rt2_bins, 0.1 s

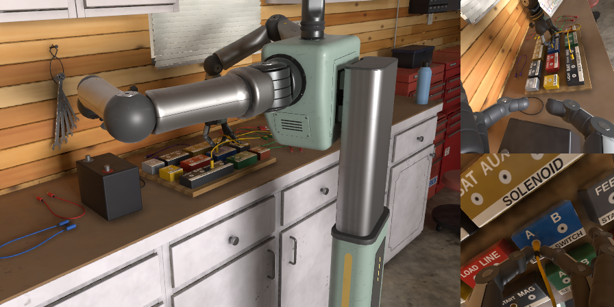R 529 -254 88, -2 -2 -100, -66 -75 3, 6, tips 0 -13 144, 23 78 145, 0 10 146, -23 86 142. L 543 177 281, 19 -87 -46, -85 9 -52, 20, tips 0 20 129, 23 -101 131, 0 -18 131, -23 -101 131. Base. Camera -397 1199 658, 48 -81 -33, -86 -51 -2

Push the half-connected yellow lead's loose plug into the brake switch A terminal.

0 128 128 129 128 128 128 242 128 127 128 128 128 128 128 129 128 128 128 128 128 128 128 128 128 128 215 128 128 128 128 128 128 128 128 128 128 128 128 128 128 128
